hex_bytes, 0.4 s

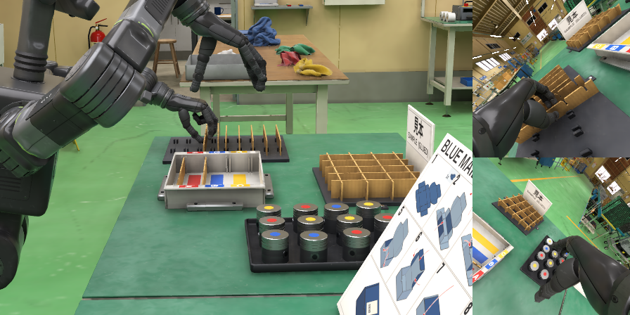R -21 211 1323, 0 100 0, 98 0 18, 96, tips 15 -12 123, 21 106 124, 4 106 125, -13 107 122, -28 104 102. L -93 448 1916, 36 93 0, -93 36 5, 13, tips 15 -33 125, 23 -61 125, 6 -61 125, -10 -40 66, -21 -39 60. Base. Camera 486, 0 26 97, 100 2 0

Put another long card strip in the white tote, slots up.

800800800800800800000800800800800800800800800800800800800800800800801803808800800800FFF80E79B7F37E785A7F37E68747E6800800800800800800800800800
